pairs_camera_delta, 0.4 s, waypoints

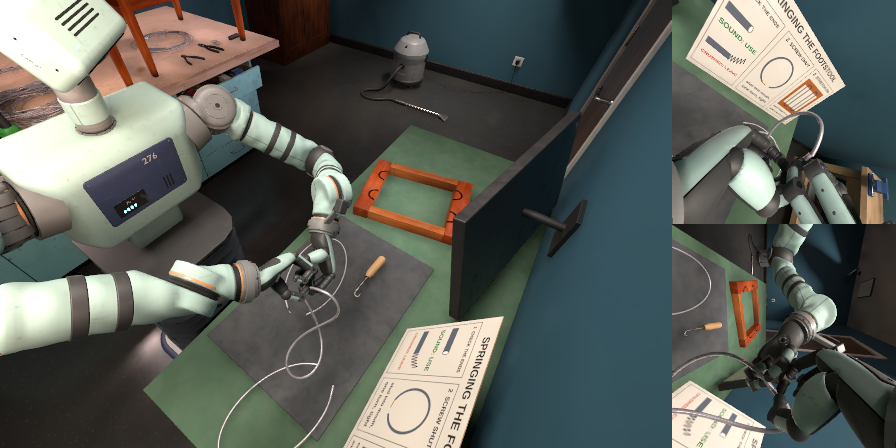R -40 114 566, 72 57 40, 41 -81 42, 0, tips 16 31 90, 19 42 92, 6 36 58. L -63 120 584, -60 59 -54, -45 -81 -38, 0, tips 13 -33 91, 16 -43 93, 5 -38 53. Base. Camera 834, 1 -65 -76

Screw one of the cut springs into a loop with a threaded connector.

R: position x=+6 y=+3 z=+4 rotation rx=-2.5 ry=-10.3 rz=+4.5 grip=+1 thumb thumb_x=+0 thumb_y=+4 thumb_z=-1 index index_x=-1 index_y=-6 index_z=-5 middle middle_x=+0 middle_y=+0 middle_z=+0 | L: position x=+3 y=+2 z=+0 rotation rx=-1.9 ry=-9.8 rz=+4.1 grip=+1 thumb thumb_x=+3 thumb_y=-13 thumb_z=-7 index index_x=+3 index_y=+13 index_z=-10 middle middle_x=+0 middle_y=+0 middle_z=+0 | base forward=+0 left=+0 turn_left=+0.0
